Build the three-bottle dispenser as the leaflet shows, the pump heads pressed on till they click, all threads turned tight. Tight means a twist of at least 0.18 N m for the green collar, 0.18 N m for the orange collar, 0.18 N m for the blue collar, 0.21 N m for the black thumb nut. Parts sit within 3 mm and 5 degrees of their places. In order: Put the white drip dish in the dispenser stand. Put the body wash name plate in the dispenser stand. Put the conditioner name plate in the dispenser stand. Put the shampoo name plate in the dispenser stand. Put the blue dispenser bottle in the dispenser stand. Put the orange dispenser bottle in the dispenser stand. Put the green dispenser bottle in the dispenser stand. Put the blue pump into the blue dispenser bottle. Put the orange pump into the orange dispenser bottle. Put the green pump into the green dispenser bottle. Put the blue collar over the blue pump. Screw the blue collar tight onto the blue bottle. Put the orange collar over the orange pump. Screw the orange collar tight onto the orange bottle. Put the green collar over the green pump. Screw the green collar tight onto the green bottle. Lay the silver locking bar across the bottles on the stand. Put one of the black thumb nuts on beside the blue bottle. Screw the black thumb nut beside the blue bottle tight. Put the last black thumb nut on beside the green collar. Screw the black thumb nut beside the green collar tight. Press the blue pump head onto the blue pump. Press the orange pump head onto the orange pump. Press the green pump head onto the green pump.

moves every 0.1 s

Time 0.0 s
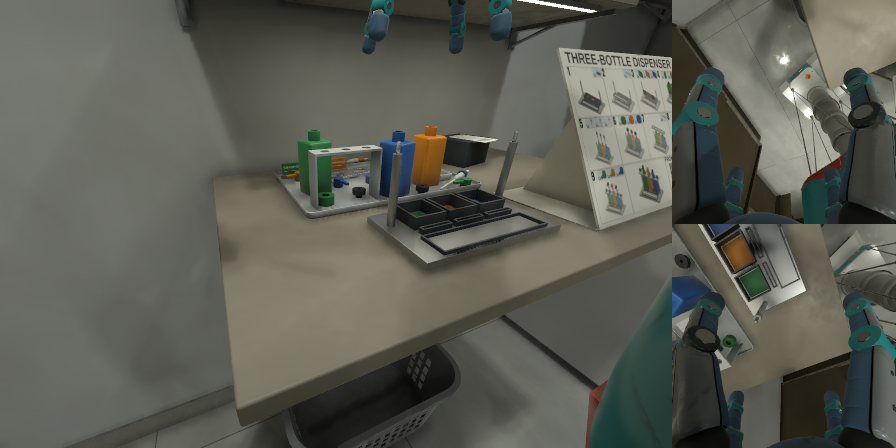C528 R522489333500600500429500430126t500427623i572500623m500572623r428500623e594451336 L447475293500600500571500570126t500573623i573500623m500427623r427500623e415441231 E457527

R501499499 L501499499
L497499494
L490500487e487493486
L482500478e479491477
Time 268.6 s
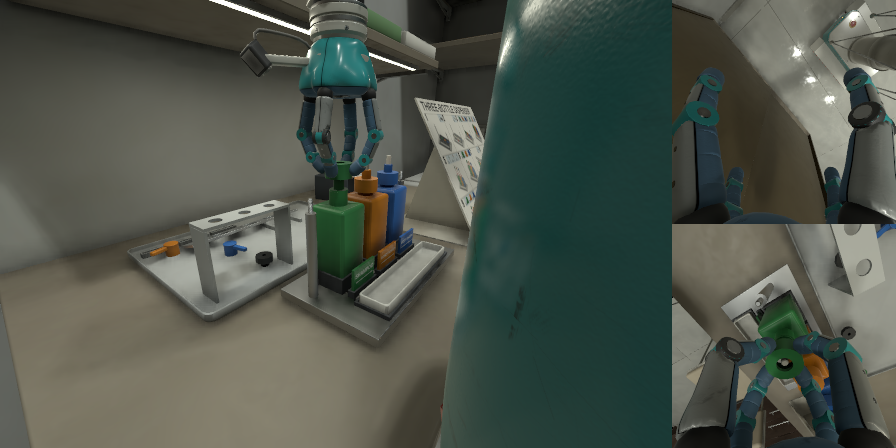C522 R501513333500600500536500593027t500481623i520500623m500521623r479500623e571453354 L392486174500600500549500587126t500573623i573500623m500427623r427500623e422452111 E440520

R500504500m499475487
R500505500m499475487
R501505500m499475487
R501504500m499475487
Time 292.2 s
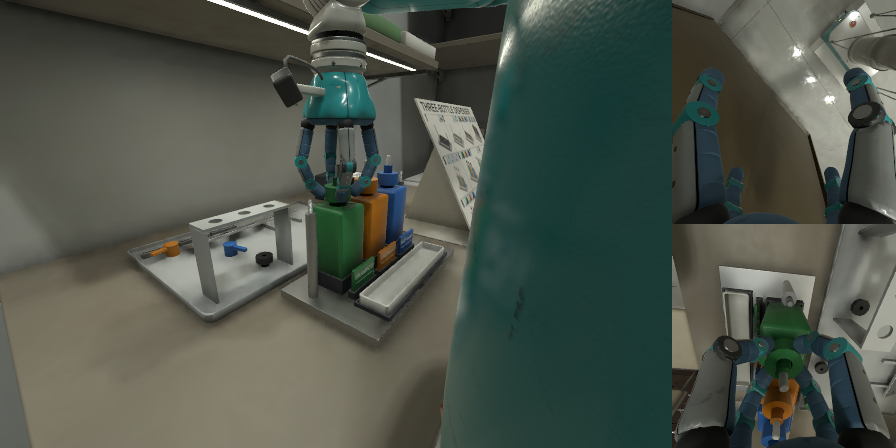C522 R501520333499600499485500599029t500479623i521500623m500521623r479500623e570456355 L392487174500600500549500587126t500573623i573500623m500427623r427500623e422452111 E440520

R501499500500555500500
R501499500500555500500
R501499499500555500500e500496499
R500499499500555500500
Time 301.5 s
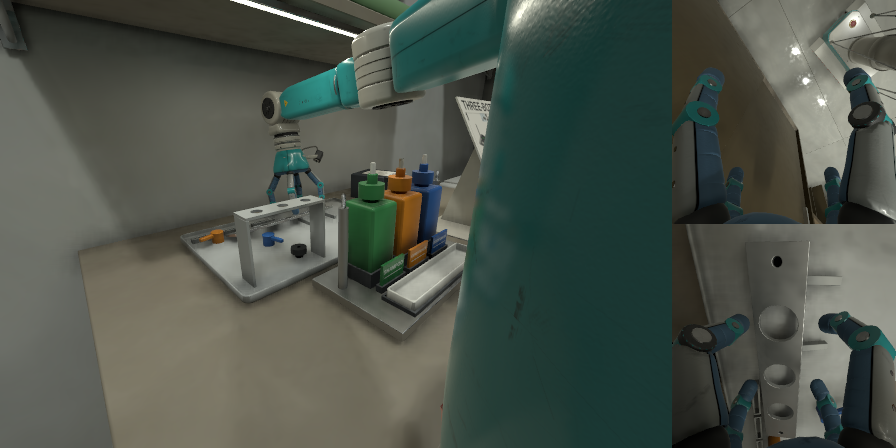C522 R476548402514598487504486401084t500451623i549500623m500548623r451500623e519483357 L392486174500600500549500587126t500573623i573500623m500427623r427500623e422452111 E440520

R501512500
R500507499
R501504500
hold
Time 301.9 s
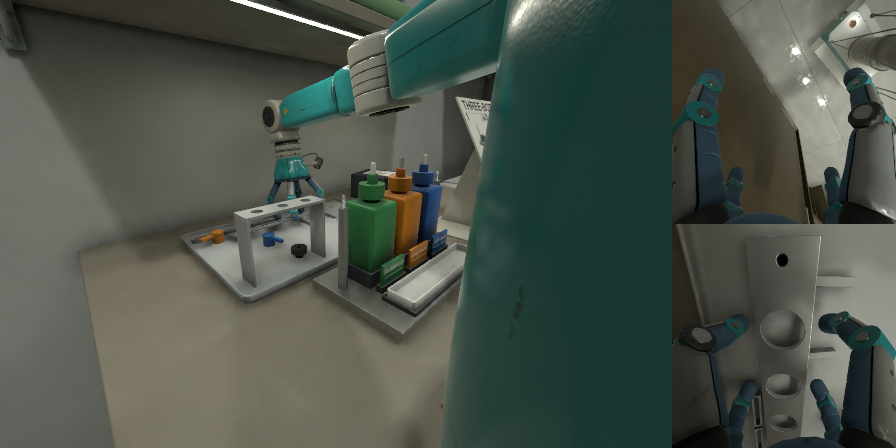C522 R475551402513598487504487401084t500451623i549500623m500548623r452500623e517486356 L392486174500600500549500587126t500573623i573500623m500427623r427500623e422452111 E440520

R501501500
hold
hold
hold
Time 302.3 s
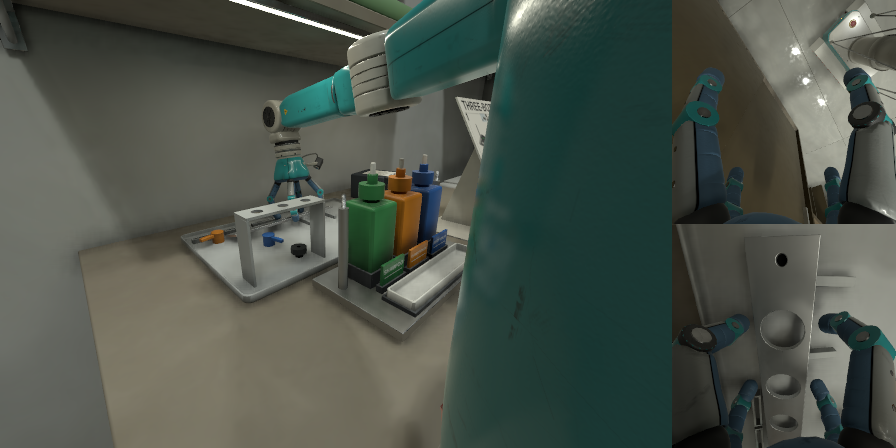C522 R475551402513598487504487401084t500451623i549500623m500548623r452500623e517486356 L392486174500600500549500587126t500573623i573500623m500427623r427500623e422452111 E440520

Rr499500501
hold
hold
hold
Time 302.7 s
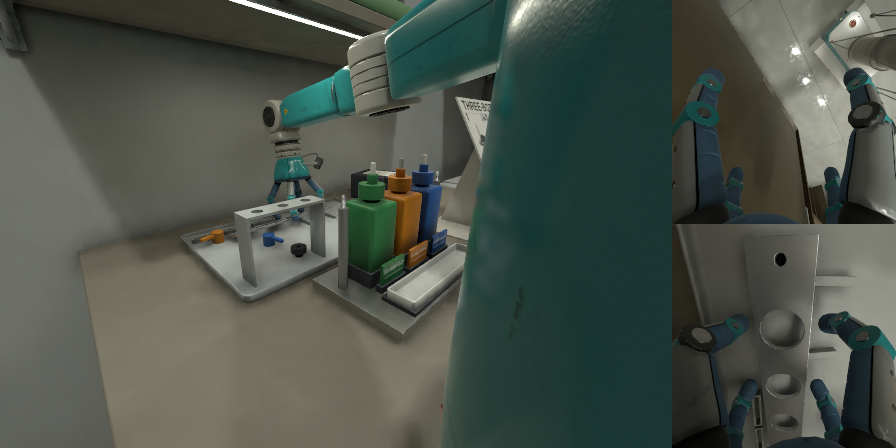C522 R475551402513598487504487401084t500451623i549500623m500548623r452500623e517486357 L392486174500600500549500587126t500573623i573500623m500427623r427500623e422452111 E440520

hold
hold
hold
Rr498500501
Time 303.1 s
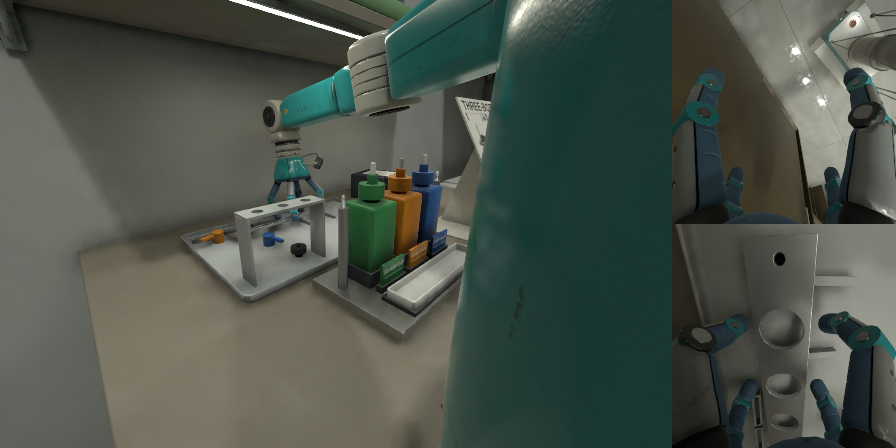C522 R475551402513598487504487401084t500451623i549500623m500548623r452500623e517486357 L392486174500600500549500587126t500573623i573500623m500427623r427500623e422452111 E440520

Rt500505500i495500500m500495500r504500500
Rr505500500
R501500499t500505500i495500500
Rt500505500i495500500m500495500r505500500
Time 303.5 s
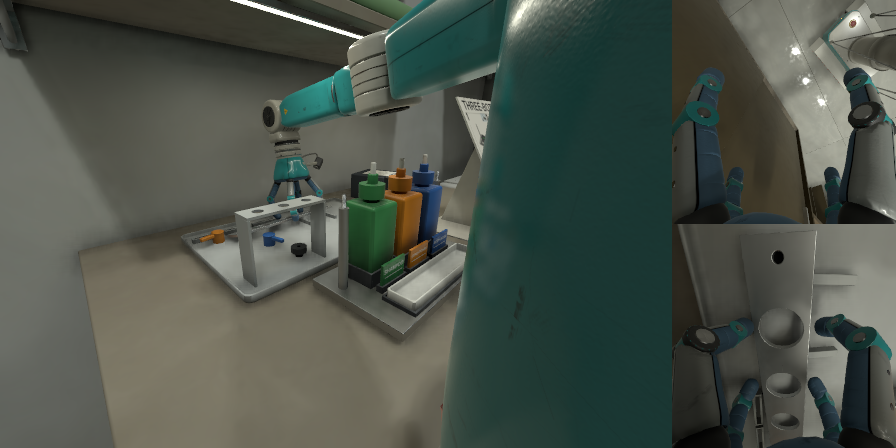C522 R475551402513598487504487401075t500456623i544500623m500544623r454500623e517486356 L392486174500600500549500587126t500573623i573500623m500427623r427500623e422452111 E440520

Rt500505500i495500500m500495500r505500500
Rt500505500i495500500m500495500r505500500
Rt500505500i495500500m500495500r505500500
Rt500505500i495500500m500500499r505500500
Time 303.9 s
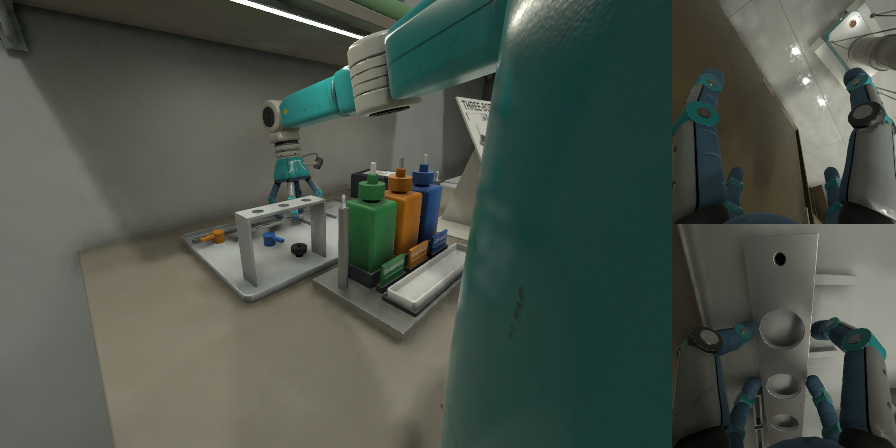C522 R475551402513598487504487401067t500460623i540500623m500541624r458500623e517486356 L392486174500600500549500587126t500573623i573500623m500427623r427500623e422452111 E440520

Rt500505500i499500500m500501500r505500500
Rt500505500r505500500
Rt500505500r505500500
R501500499t500506500r505500500
Rr505500500
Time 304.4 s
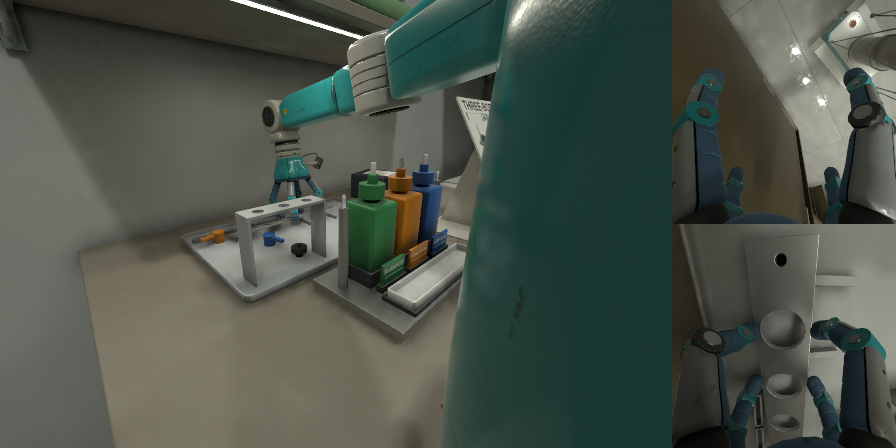C522 R475551402514598488504487401067t500462624i540500623m500542623r462500623e517486356 L392486174500600500549500587126t500573623i573500623m500427623r427500623e422452111 E440520

Rt500506500r505500500
Rt500507499r505500500
Ri499500500r505500500
Rt500507500r501500500
Rt500508498i490500498m500490498r510500498
Rt500516495i478500494m500478495r521500493
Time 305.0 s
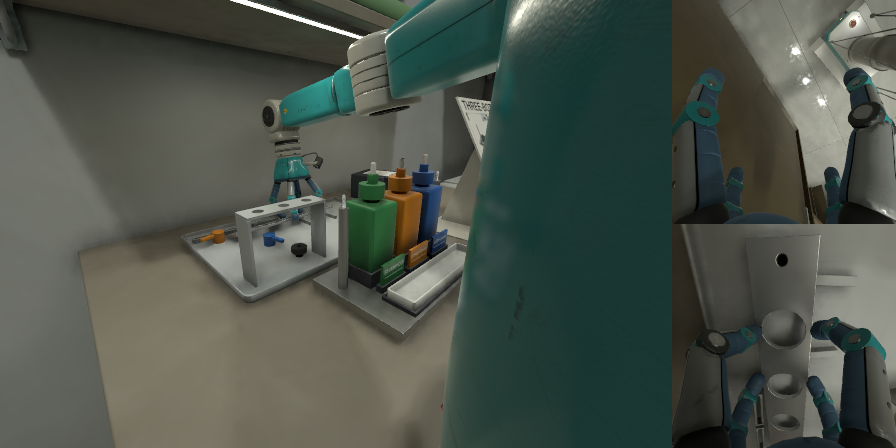C522 R475551402513598488504487401063t500465624i540500623m500541623r464500624e517485356 L392486174500600500549500587126t500573623i573500623m500427623r427500623e422452111 E440520

Rt500523490i468500488m500468489r531500487
Rt500524491i469500489m500470490r532500487
Rm500471491
hold
hold
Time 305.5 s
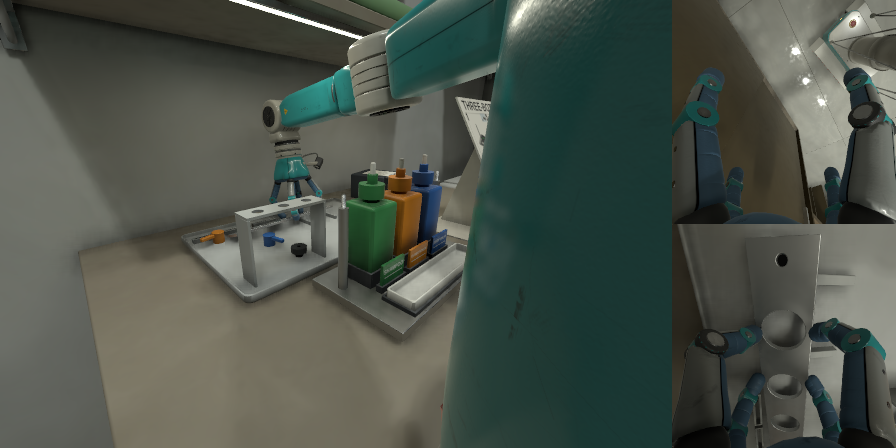C522 R475551402513598487504487401061t500465624i538500622m500539622r464500623e517486357 L392486174500600500549500587126t500573623i573500623m500427623r427500623e422452111 E440520

hold
hold
hold
hold
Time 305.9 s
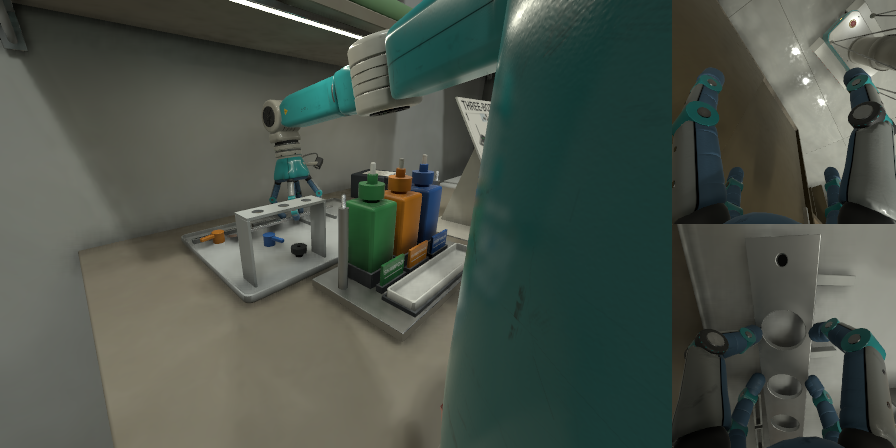C522 R475551402513598487504487401061t500465624i538500622m500539622r464500623e517486357 L392486174500600500549500587126t500573623i573500623m500427623r427500623e422452111 E440520

R501499500
R501496500
R500493500i471499491r532499487
R500490499i471499491m499472492r532499487
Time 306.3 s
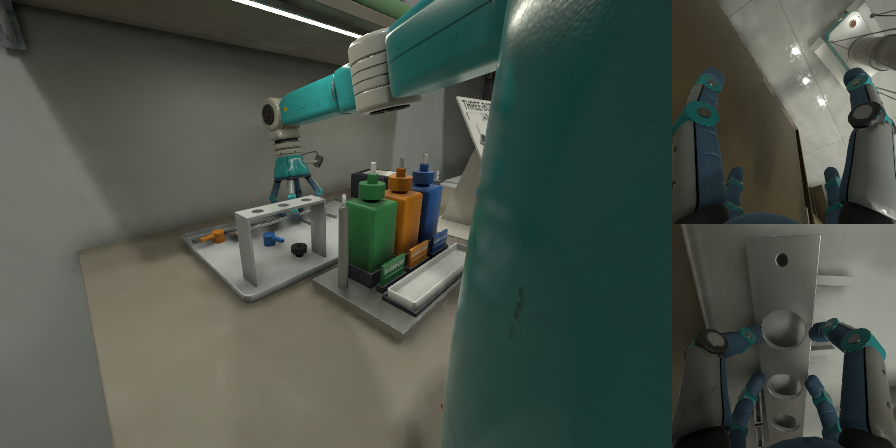C522 R475550402514598487504487401061t500465624i538500622m500539622r464500624e518485356 L392486174500600500549500587126t500573623i573500623m500427623r427500623e422452111 E440520

R501489499i471499490m499472491r532499486
R501490499i471499490m499472491r532499486
R500493499i471499491m499472492r532499487
Ri471498491m499472492r532498487
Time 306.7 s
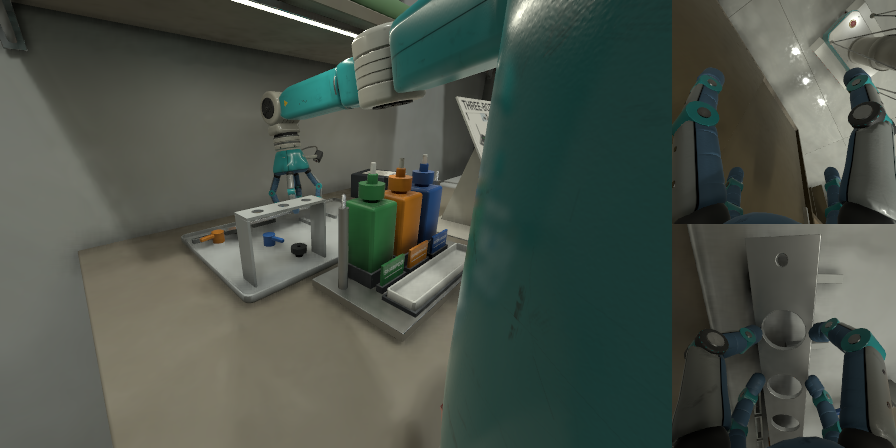C522 R475547402514598487504487401061t500465624i538500622m500539622r464500624e519483357 L392486174500600500549500587126t500573623i573500623m500427623r427500623e422452111 E440520

Ri471498491m499472492r532498487
Ri471498490m499472491r532498486
R502498500i471498490m499472491r532498486
R507495497501501503500i471498491m499472492r532498487
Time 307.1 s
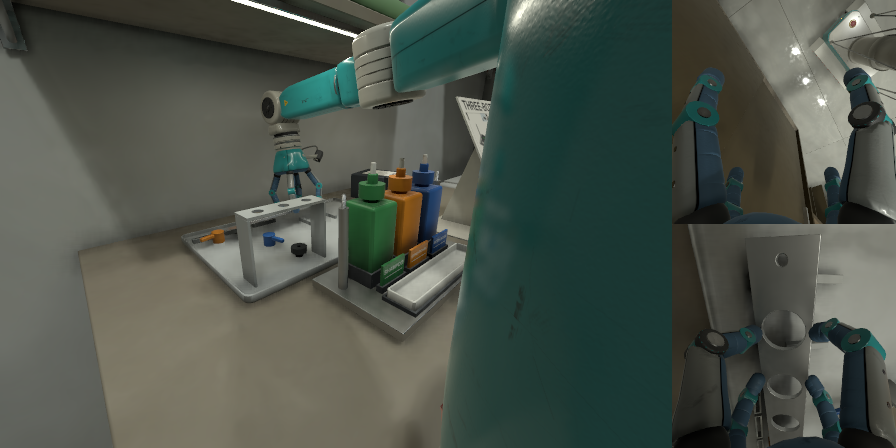C522 R476547402513598488504487401061t500465624i538500622m500539622r464500624e519483357 L392486174500600500549500587126t500573623i573500623m500427623r427500623e422452111 E440520

R514490492503502506500i471498491m498472492r532498487
R523485488504503509500i471498491m498472492r532498487
R527482485505504511500i471498491m498472492r532498486
R530479481505505512500i471497491m498472492r532498486
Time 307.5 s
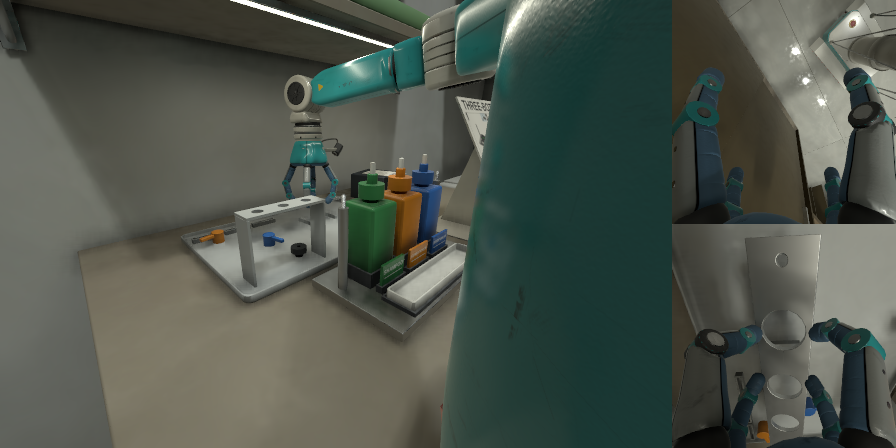C522 R485541397499600494500494400061t500465624i538500622m500539622r464500624e543477362 L392486174500600500549500587126t500573623i573500623m500427623r427500623e422452111 E440520

R534476478506505514500t500524491i471497491m498472492r532497486
R537474475507505514500i471497491m498472492r532497486
R537473473506504513500i471497491m498472492r532497486
R535472471505502510500i471497491m498472492r532497486
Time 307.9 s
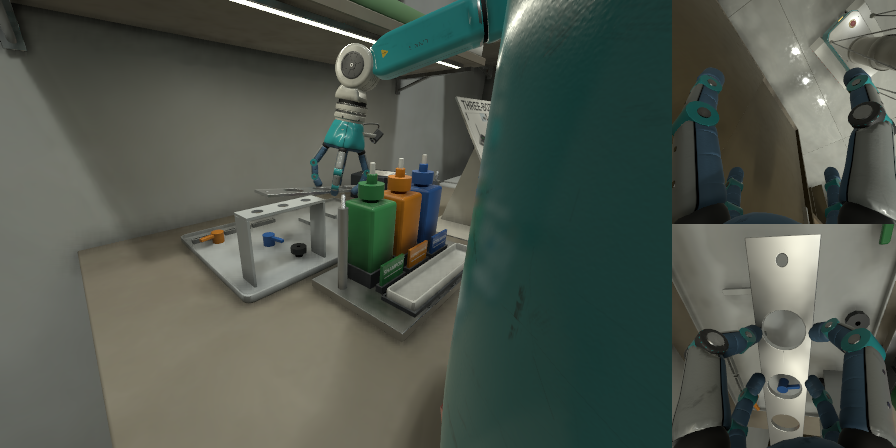C522 R500530387479598503493502400061t500465624i538500622m500539622r464500624e572460355 L392486174500600500549500587126t500573623i573500623m500427623r427500623e421452111 E440520

R532470471504501506500i471497491m498472492r532497486
R529468470503500501500i471497491m498472492r532497486
R527467470502498498500i471497491m498472492r532497486
R525466470501497496500i471497491m498472492r532497486
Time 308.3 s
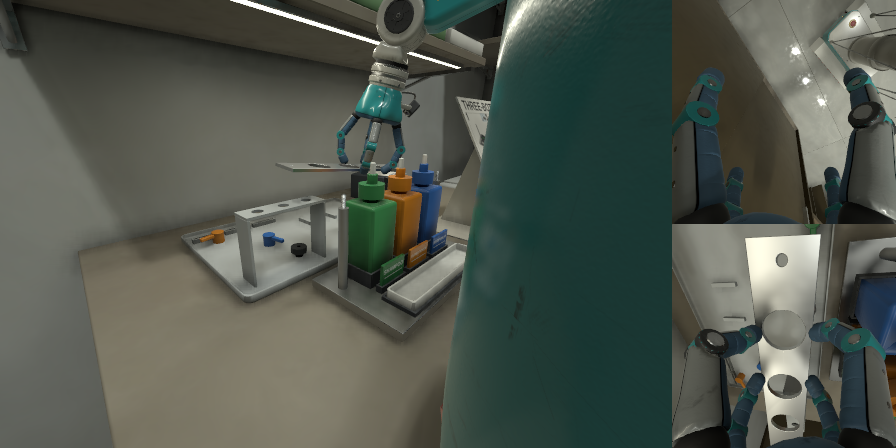C522 R513517374478597508494507400061t500465624i538500622m500539622r464500624e586443341 L392486174500600500549500587126t500573623i573500623m500427623r427500623e422452111 E440520

R525467469501498495500i471497491m497472492r532497486e520480468
R526471467501498495500i471496491m497472492r532497486
R528478465501497495500i471496491m497472492r532497486
R526492469500497495500i471496491m497472492r532497486
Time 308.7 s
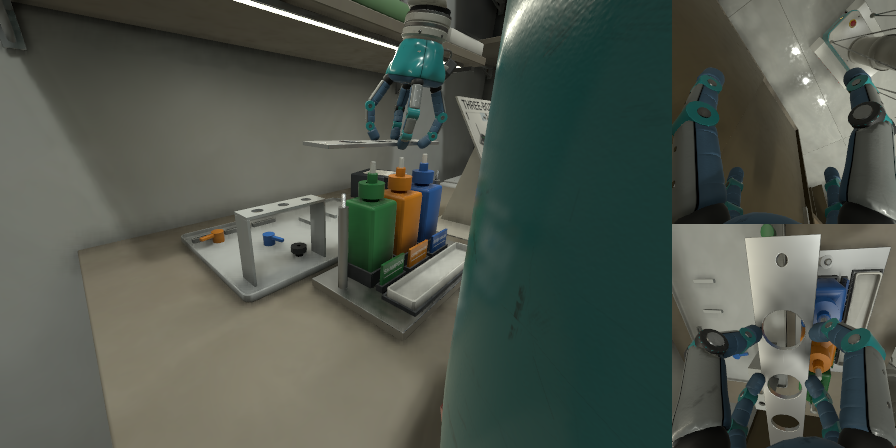C522 R525506360485598510498510400061t500465624i538500622m500539622r464500624e595434325 L392486174500600500549500587126t500573623i573500623m500427623r427500623e421452111 E440520

R520509476500498496500i471496491m497472492r532496486
R512519486500499498500i471496491m497472492r532496486
R505520495i471496491m497472492r532496486
R501513499i471496491m497472492r532496486
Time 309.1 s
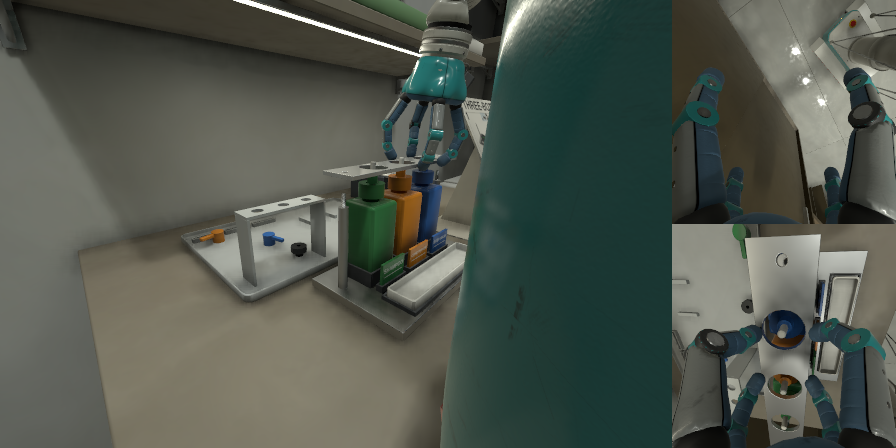C522 R530514355487599510500510400061t500465624i538500622m500539622r464500624e597431320 L392486174500600500549500587126t500573623i573500623m500427623r427500623e422452111 E440520

R500505500i471496491m497473492r532496485
Ri471496491m497473492r532496485
Ri471496491m497473492r532496485
Ri472496491m497473492r532496485
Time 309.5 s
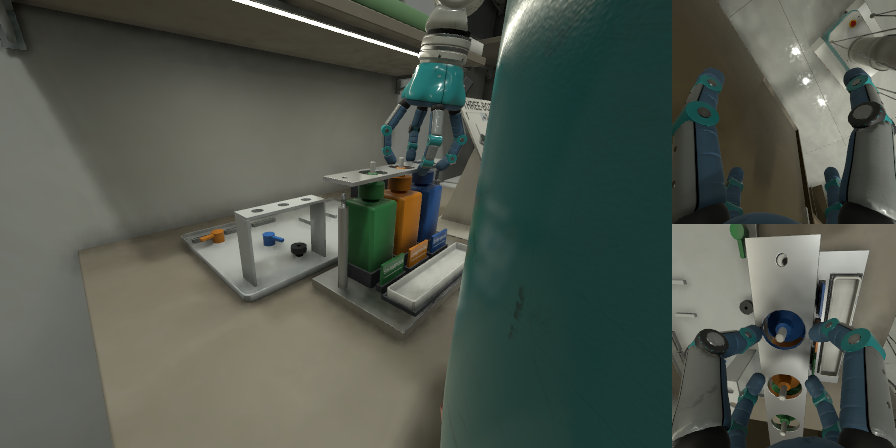C522 R530515355487599510500510400061t500465624i538500622m500539622r464500623e596432321 L392486174500600500549500587126t500573623i573500623m500427623r427500623e422452111 E440520

R500500500i472496491m497473492r532496485
R500502500i472496491m497473492r532496485
R500503500i472496491m497473492r532496485
R500503500i472496491m497473492r532496485
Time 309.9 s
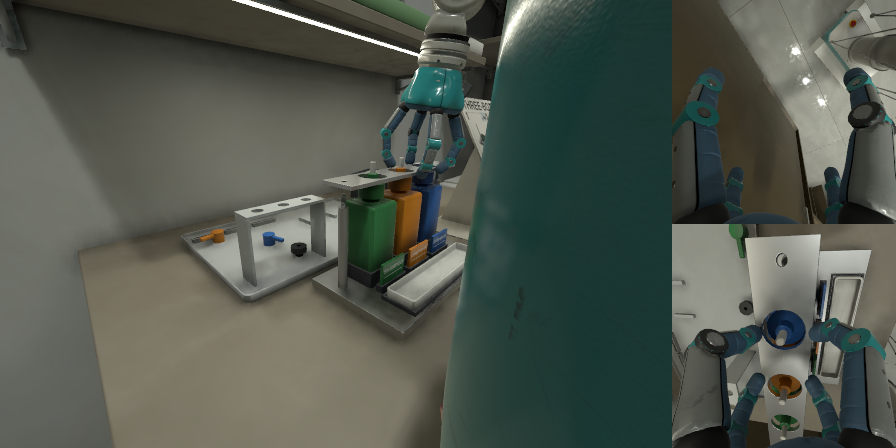C522 R530516355487599510500510400061t500465624i538500622m500539622r464500623e596432321 L392486174500600500549500587126t500573623i573500623m500427623r427500623e422452111 E440520

R500503499i472496491m497473492r532496485
R501503499i472496492m497473493r532496486
R501504500i472495492m497473493r532496486
R500504500i472495492m497473493r532496486
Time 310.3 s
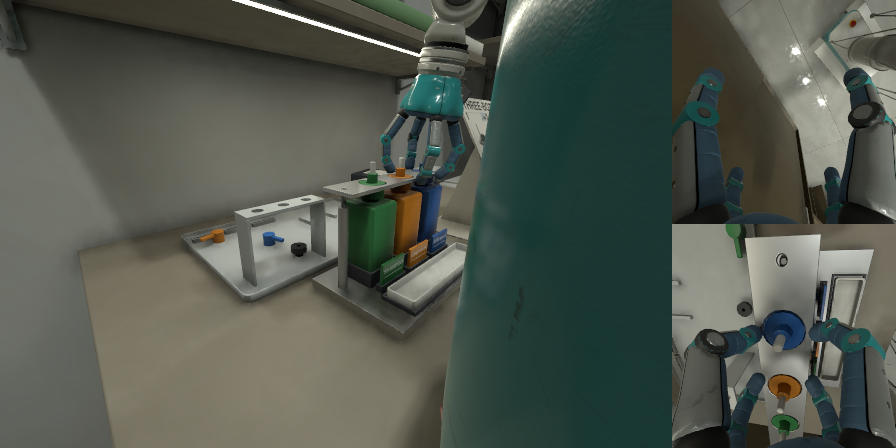C522 R530518355487599509500510400061t500465624i538500623m500539623r464500623e595432322 L392486174500600500549500587126t500573623i573500623m500427623r427500623e422452111 E440520

R500503500i472495491m497473492r533496485
R501503500i472495491m497473492r533496484
R501503499i472495491m497473492r532496485
R500503499i472495491m497473492r532496485
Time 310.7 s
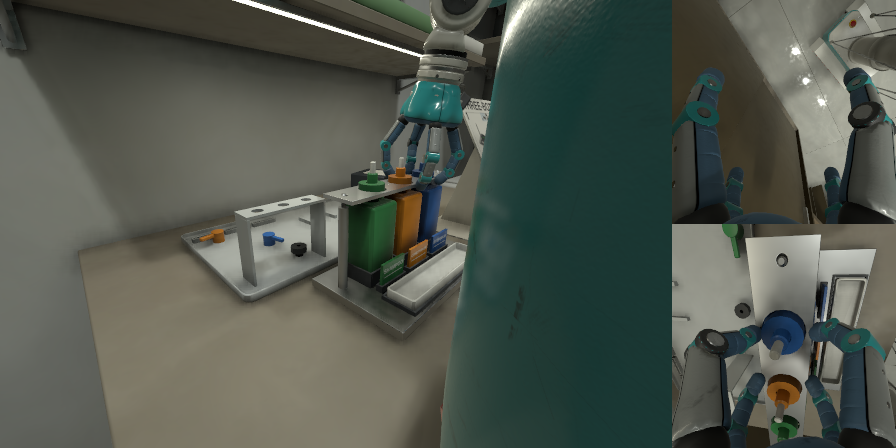C522 R530520355487599509500509400061t500465624i538500623m500540623r464500623e595432323 L392486174500600500549500587126t500573623i573500623m500427623r427500623e422452111 E440520

R500502500i472495491m497473492r532495485
Ri472495491m496473492r532495485
Ri472495491m496473492r532495485
Ri472495491m496474493r532495485
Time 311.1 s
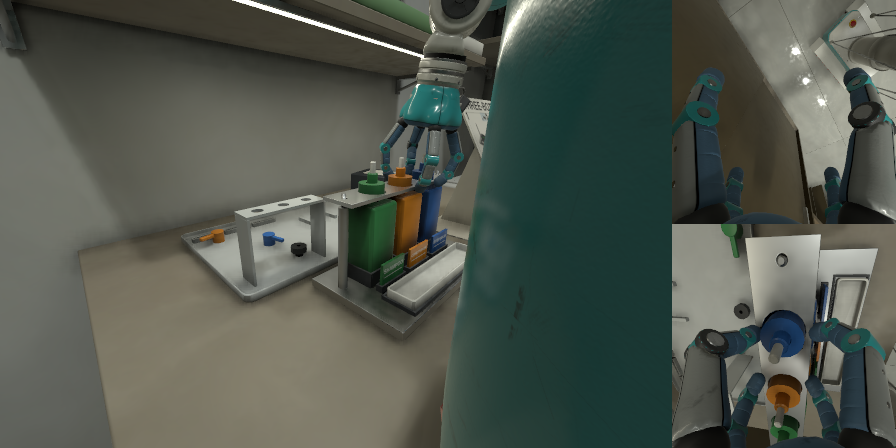C522 R530521355487599509500509400061t500465624i538500623m500540623r464500623e595432324 L392486174500600500549500587126t500573623i573500623m500427623r427500623e422452111 E440520

Rt500522492i475497493m497476494r530498487
R500500499t500510497i488498498m498489498r514498496
R500502499t500499500i500500501m500500501r499500500
R501502500t500498500i502500500m500502500r498500500
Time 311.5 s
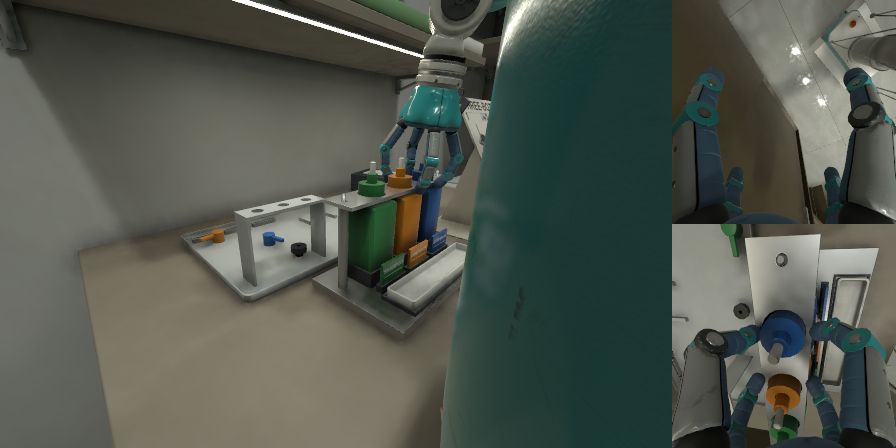C522 R530521355487599510500510400063t500464624i539500623m500541623r463500624e594432324 L392486174500600500549500587126t500573623i573500623m500427623r427500623e422452111 E440520

R501502500t500497500i503500500m500502500r497500500
R500501500500500500500t500496500i504500500m500504500r496500500
R500500500t500492500i508500500m500508500r494500500
R500495500t500494500i509500501m500509501
